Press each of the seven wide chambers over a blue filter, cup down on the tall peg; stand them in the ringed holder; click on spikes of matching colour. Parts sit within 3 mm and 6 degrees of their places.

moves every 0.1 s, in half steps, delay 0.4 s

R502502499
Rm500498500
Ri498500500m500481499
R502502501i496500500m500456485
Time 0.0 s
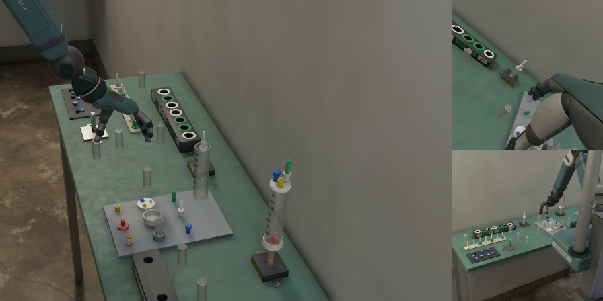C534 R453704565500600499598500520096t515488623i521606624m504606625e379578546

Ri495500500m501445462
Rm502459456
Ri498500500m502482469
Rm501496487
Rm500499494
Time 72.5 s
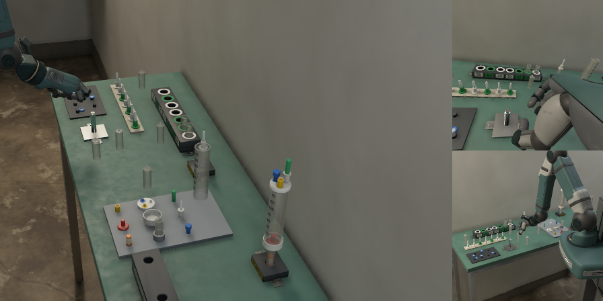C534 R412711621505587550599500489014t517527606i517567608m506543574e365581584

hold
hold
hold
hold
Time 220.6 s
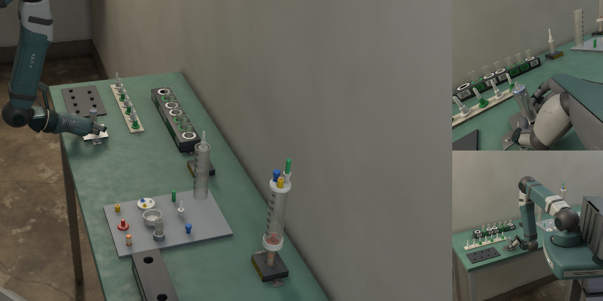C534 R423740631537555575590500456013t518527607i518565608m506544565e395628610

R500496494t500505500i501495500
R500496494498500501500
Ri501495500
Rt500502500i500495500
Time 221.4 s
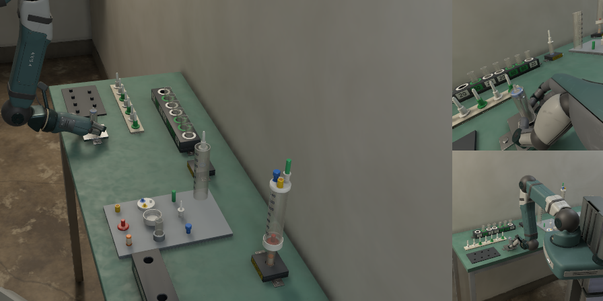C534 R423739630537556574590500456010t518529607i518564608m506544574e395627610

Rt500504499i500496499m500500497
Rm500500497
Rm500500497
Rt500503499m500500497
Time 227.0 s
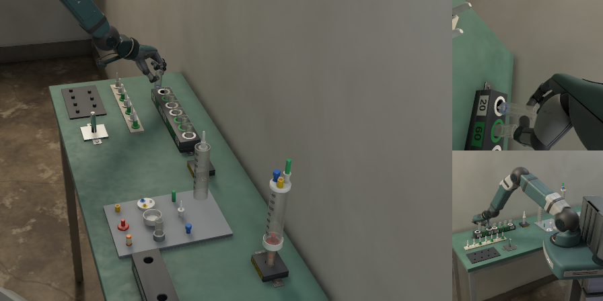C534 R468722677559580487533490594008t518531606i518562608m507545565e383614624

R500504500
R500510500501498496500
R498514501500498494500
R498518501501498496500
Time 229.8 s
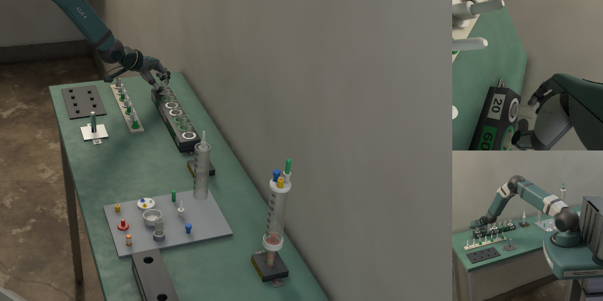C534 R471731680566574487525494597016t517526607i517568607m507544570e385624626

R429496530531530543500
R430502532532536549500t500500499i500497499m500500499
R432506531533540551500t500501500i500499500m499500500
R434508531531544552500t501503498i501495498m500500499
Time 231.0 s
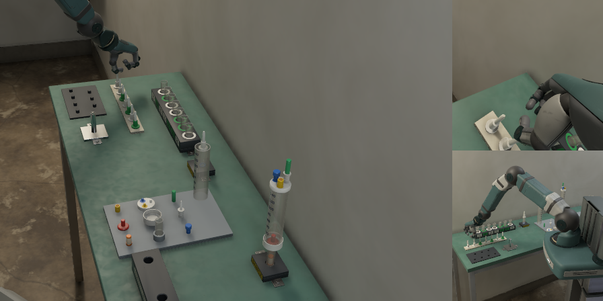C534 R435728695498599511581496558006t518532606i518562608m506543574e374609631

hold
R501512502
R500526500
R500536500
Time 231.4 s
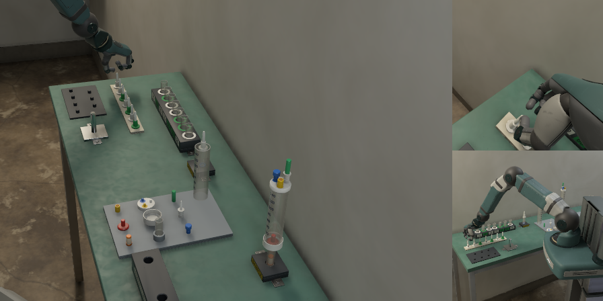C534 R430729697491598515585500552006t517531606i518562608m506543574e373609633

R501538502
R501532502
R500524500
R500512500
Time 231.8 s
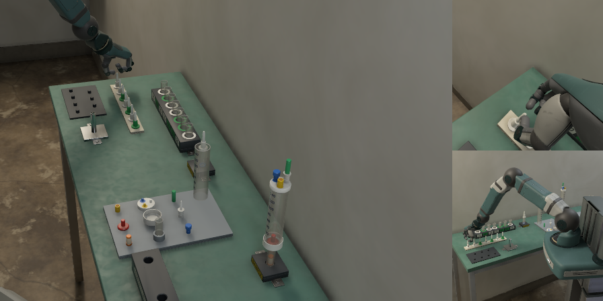C534 R430733697491598515585500552006t517531606i518562608m506543574e374611633

hold
hold
Rt500505500i500495500
R502502499
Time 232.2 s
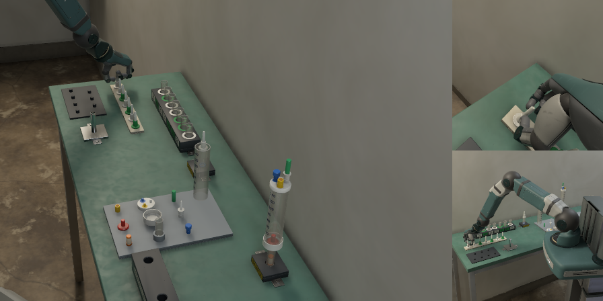C534 R430738697491598515585500552006t517531606i518562608m506543574e375616635

Ri500495500
Rt500502500i501495500
Ri501495500
Rt500498499i500499499
Rt500500498i500498498m500500498
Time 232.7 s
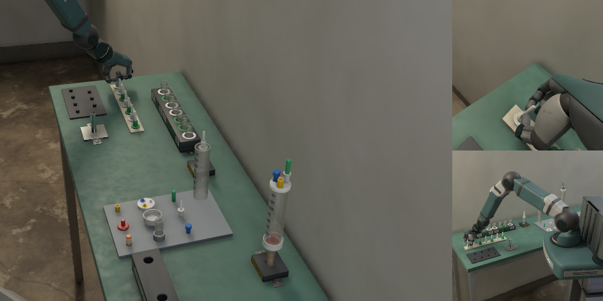C534 R430738697491598515585500552000t517535607i518558608m506543574e375616635

Rt501504497i501497497m500500497
R501500502i501496497m500500497
R502486501t501505498i501495498m500500497
R508470498m500500497
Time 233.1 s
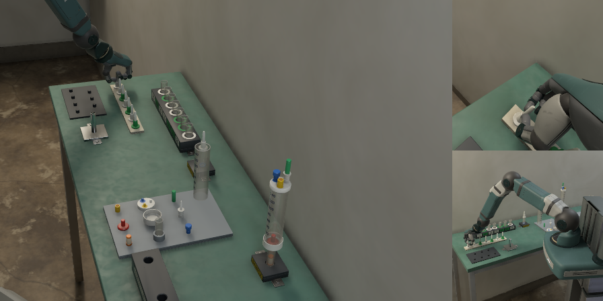C534 R430738697491598515585500552000t517535607i519555609m506543574e375616635

R528452488500504500500m500500497
R550442478502508499500t501505498m500500497
R569446471501512498500t501506498i501495498m500500497
R580454467501512498500
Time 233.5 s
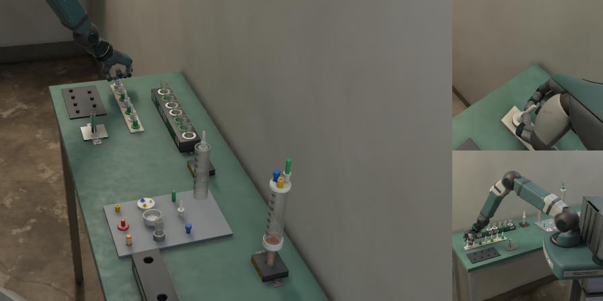C534 R430736697491598515585500552000t518536605i519554607m506543570e375615635

R588464465501512498500m500500497
R591472462501512498500
R591480460501512498500
R589486461501512498500i500494497m500501498
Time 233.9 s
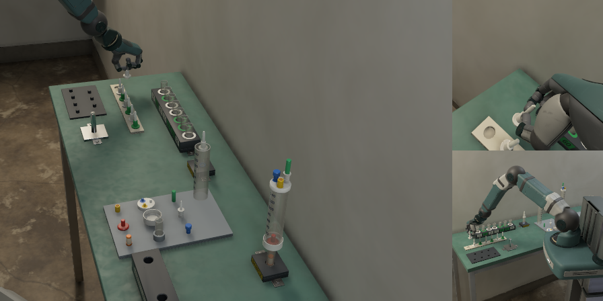C534 R441725693493598516588499547000t518536606i520554608m507543567e376609630

R574496467501510498500
R556502476501508498500
R532504487
hold
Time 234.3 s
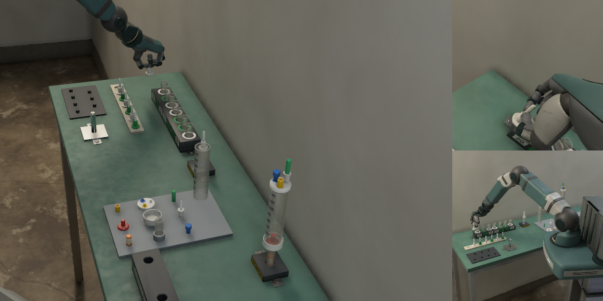C534 R459719685496598517592497538000t518536606i520554608m507543564e381611624

hold
R499504498
hold
hold
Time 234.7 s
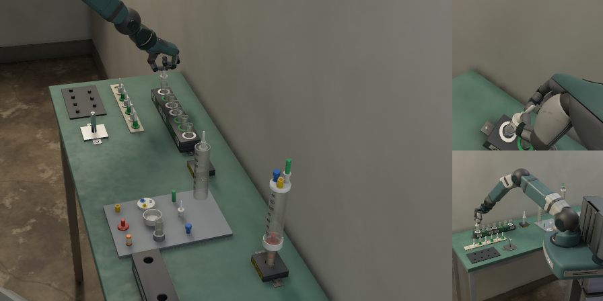C534 R469719681498598518594495534000t518536606i519554608m507544563e385615621

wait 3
R500508500499498498500
R498514499499498496500
R498518501
R500518500
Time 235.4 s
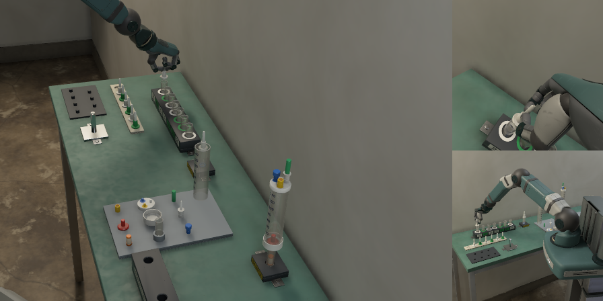C534 R469719681499598518594495534000t518536606i519554608m507544563e385615621

R500520500
R500518500
R498516501500500500500
hold
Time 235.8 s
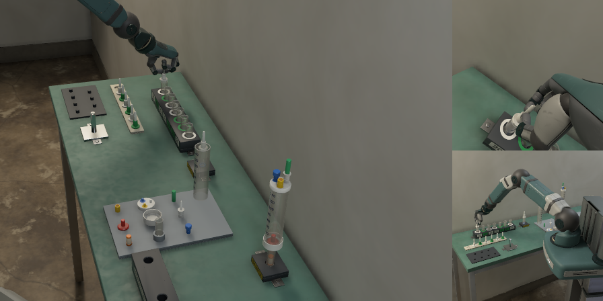C534 R469721681500598518593494535000t518536606i519554608m507544563e386616622

hold
R500506500t500503499i501495498
R500502500t500501500i500498499
Rt500499500i500501500
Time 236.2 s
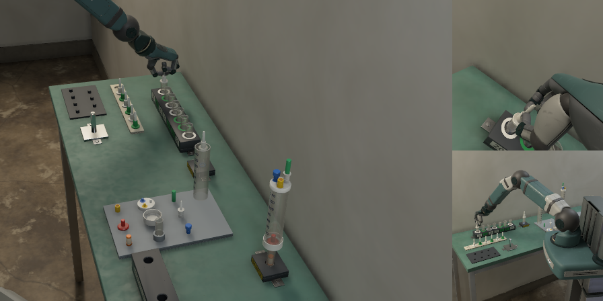C534 R469723681501598518593493535000t518536606i519554608m507544563e386618622

R500498500t500497500i500503500
R500478500t500495500i499505500
R501458502t500494501i499508500m500499505
R494454500t500498501i499506500m500499506
R481466497500498500500m500501507
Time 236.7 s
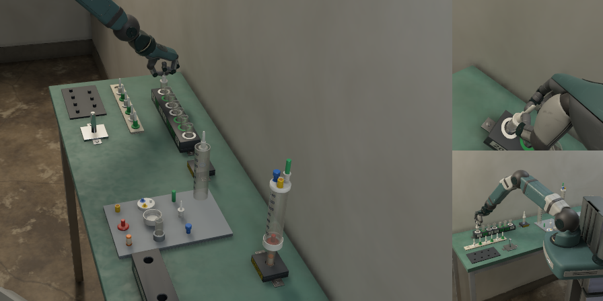C534 R469723681500598518593494535000t518536606i519555608m507544563e386617622

R453484496499496502500m500500506
R426500494499496504500t500501500m500500505
R406514491499494504500i500499500m500500502
R402528490498494507500m500500502
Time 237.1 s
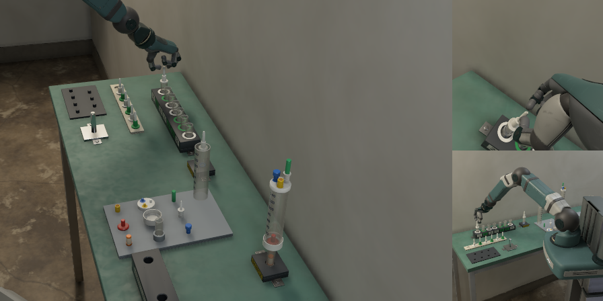C534 R468716681500598518593493535008t518530606i518562608m507543567e384612621

R409546492498494507500
R423560492498496507500
R447564496
R473556499499498504500
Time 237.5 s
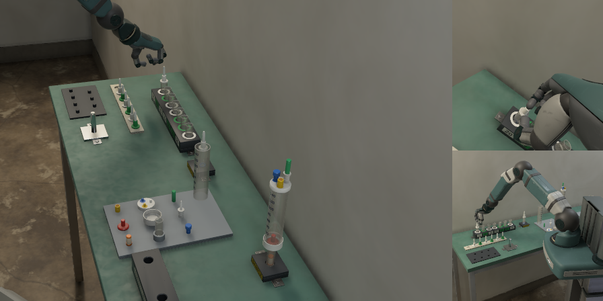C534 R454715679498598518592495538007t518531607i518563608m507544573e379603620

R490534503
R499514502
R501502502500500500500
R500502500
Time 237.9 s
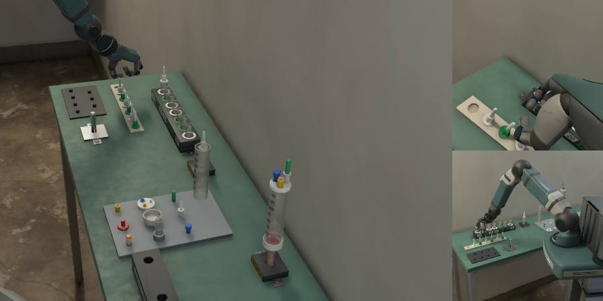C534 R438725677494598516591499541007t518531607i518562608m507543574e376602623

R500504500
R502514499
R500524500
R501534502
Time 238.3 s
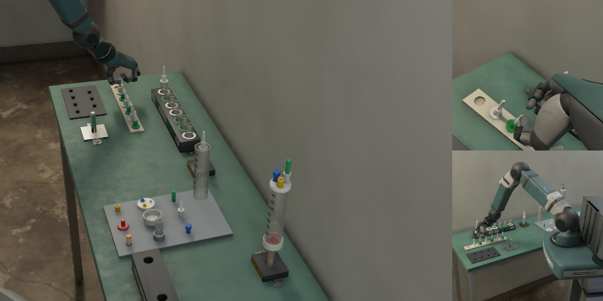C534 R437729677493598516591500541007t518531607i518562608m507543574e377605624

R501538502
R500534500
R502524499
hold
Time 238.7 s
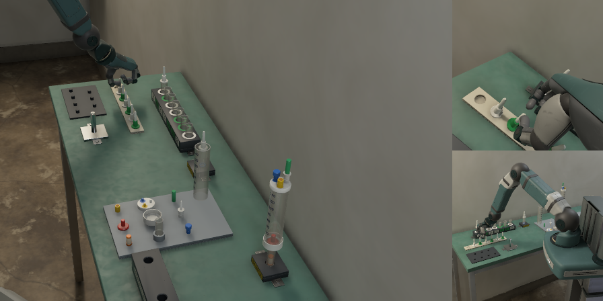C534 R437732677493598516591500541007t518531607i518562608m507543574e378607625

hold
R500502500
Rt500504500i501494500
hold
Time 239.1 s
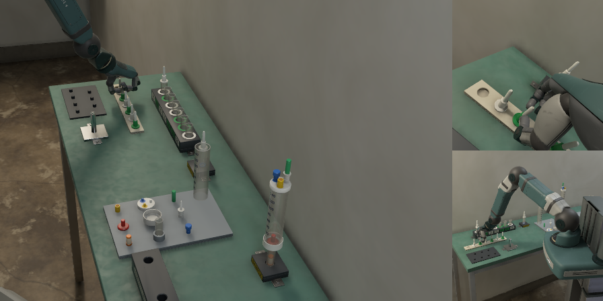C534 R437737677493598516591500541007t518531607i518562608m507543574e380611626

Rt500504500i501494500
Ri501494500
Ri501494499
Rt500498499i500499499
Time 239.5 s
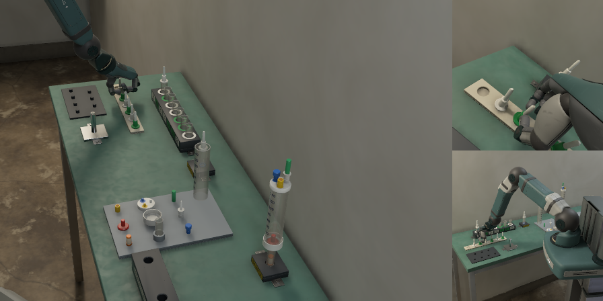C534 R437738677493598516591500541004t518533607i518559608m507543574e380612626

Rt500501497i500498497m500500498
Rt501504497i501497497m500500497
R502490501m500500497
R502470501t501505498i501495498m500500497
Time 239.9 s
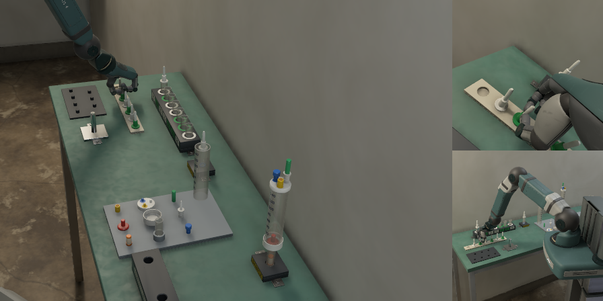C534 R437738677493598516591500541000t518535607i519554609m507543574e380612626

R514446498500502500500m500500497
R537428492501504498500m500500497
R565426488501508498500t500505498i500495497m500500497
R589440484501510498500t500506498m500500497
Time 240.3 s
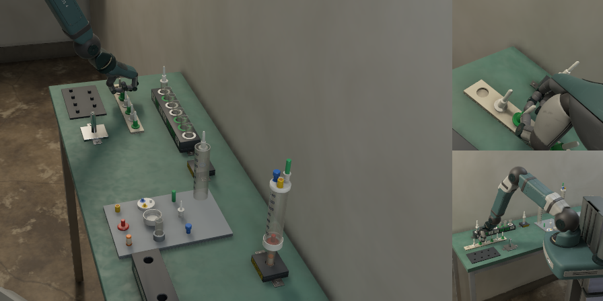C534 R437737677493598516591500541000t518535605i520554607m507544571e380611626

R605462481501512496500m500500497
R612480477501512496500
R602494480501510496500t501505498i501494497m500501497
R584504483501508498500
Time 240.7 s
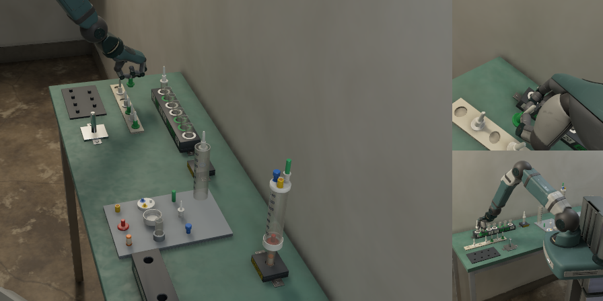C534 R446722676495598517593498537000t518535605i519554608m507544567e378604622

R554508487501506498500
R525504493
hold
hold
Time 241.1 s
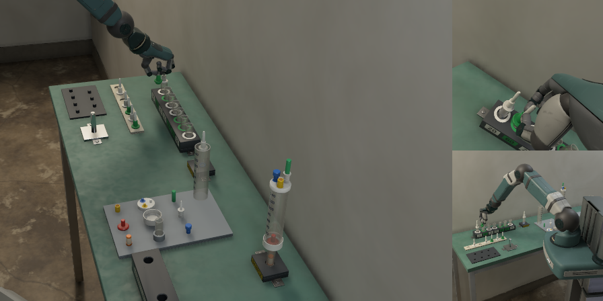C534 R468718672498598518595496530000t517536606i519554608m507544564e384609618

hold
R500508500499496496500
R500514500496494495500
R498518501
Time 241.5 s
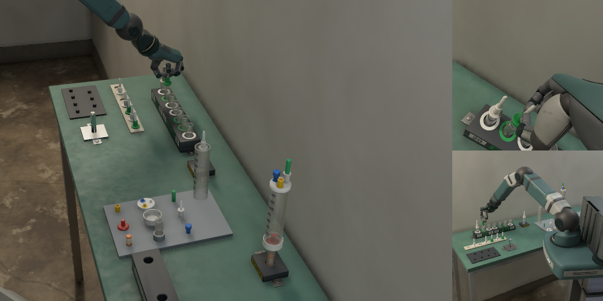C534 R473719671500598518596495528000t518536606i519554608m507545563e387613617

R501518502
R501520502
R500520500
R500514500
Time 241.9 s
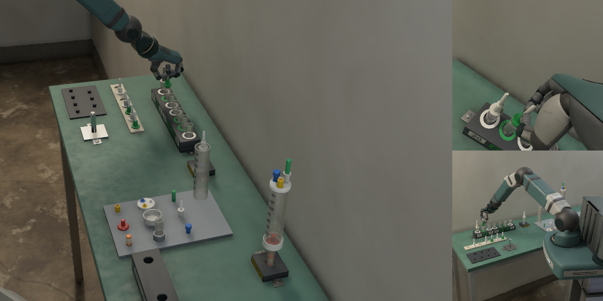C534 R473720670501599517595493531000t518536606i519554608m507545563e387614617

hold
hold
R498512501
hold
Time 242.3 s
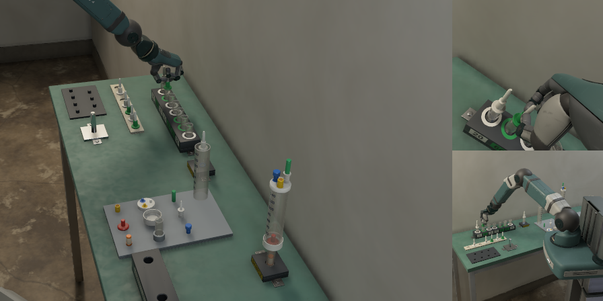C534 R473723671502599517595493531000t518536605i519554608m507545563e388616617

R498508501t501502500i501497499
R500504500t500500501i500499500
R501500502t500498500i500502500
Rt500495500i499504500
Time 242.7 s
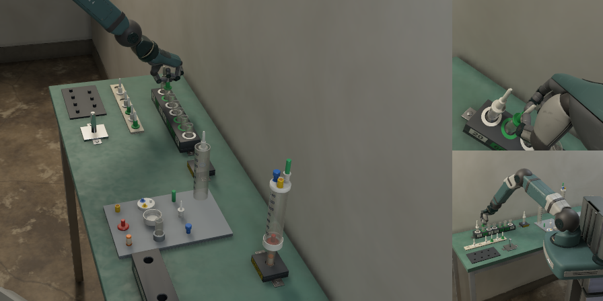C534 R473723671502599517595493531000t518536605i519554608m507545563e388616618

R500490500t500494501i499509499m500499503
R502470499t500496501m500500506
R498456501t500500501i500504500m500500506
R493460504500498500500t500502500m500500506
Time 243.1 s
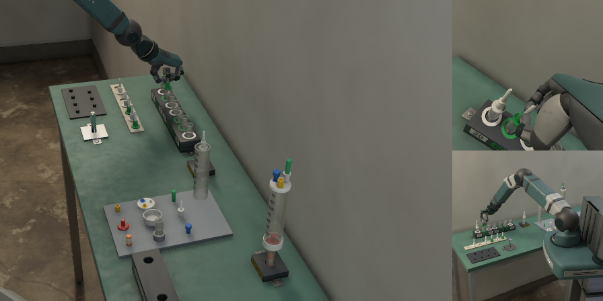C534 R472723671501599517595493531001t518534606i519555608m507545563e388615617

R476474511500496500500m500499505
R452492522499494502500m499499504
R430506532499492504500
R417518538499490504500
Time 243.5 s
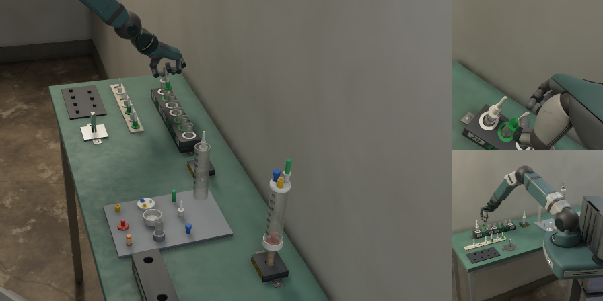C534 R472716671501599517595493531008t518530607i518563608m507544569e386612617

R413528539499490504500
R411534539500490506500m500501501
R414540541500490506500
R419546537499490504500
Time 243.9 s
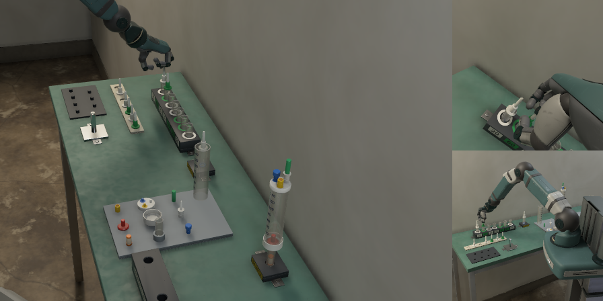C534 R463714674500599517594495535007t518532606i518562608m506543573e382606618

R430550532499490504500
R449544525499492504500
R469532517
R488516508
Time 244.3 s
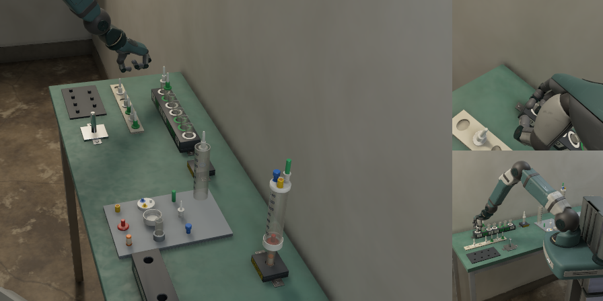C534 R443722683495599516590498543007t518532606i518562608m506544574e377604623

R497504503
hold
hold
hold
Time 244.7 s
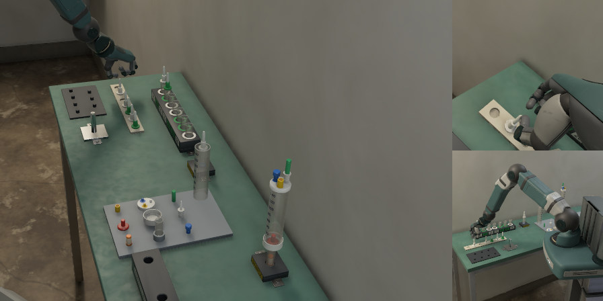C534 R434729687492598515588500547007t518532606i518562608m506544574e375607628

hold
R502500501
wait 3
R500514500
R500526500
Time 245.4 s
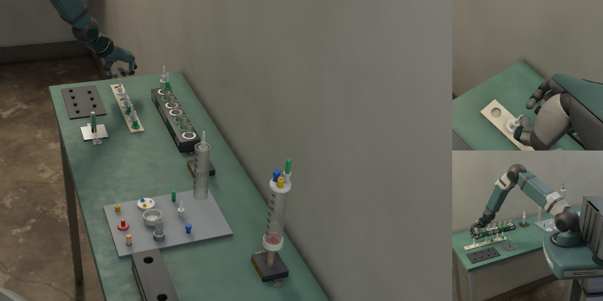C534 R433729687492598516588500547007t518532606i518562608m506544574e375607629

R501536502
R500540500
R500534500
R500524500
R500512500
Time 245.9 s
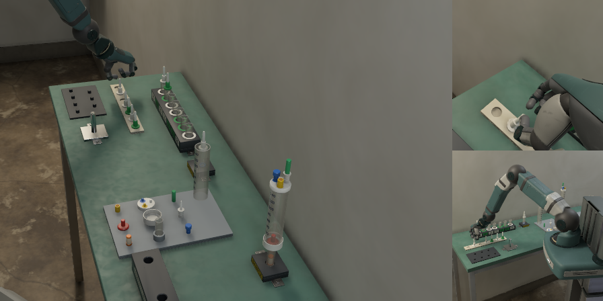C534 R433731687492598516588500547007t518532606i518562608m506544574e376608629

R500506500
hold
Rt500505500i500495500
hold
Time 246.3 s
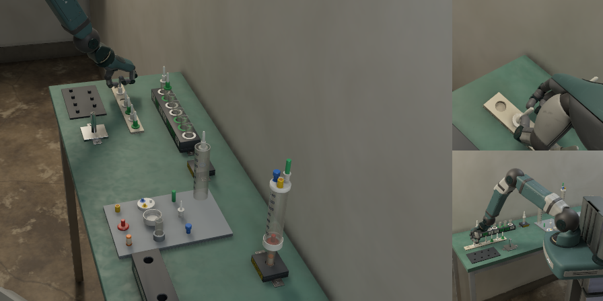C534 R433738687492598516588500547007t518532606i518562608m506544574e377613631

Ri500495500
Ri501495500
Ri501495500
Rt500497499i500499499
Rt500500498i500499498m500500499
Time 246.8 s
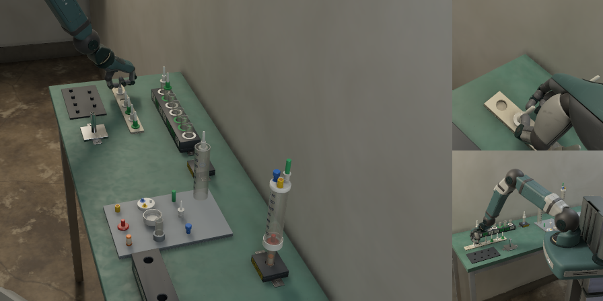C534 R433738687492598516588500547002t518535606i518559608m506544574e378614631

Rt500503497i500497497m500500497
R500500500i501496497
R500484500i501496498m500500497
R504464499t501504499i501495498m500500497
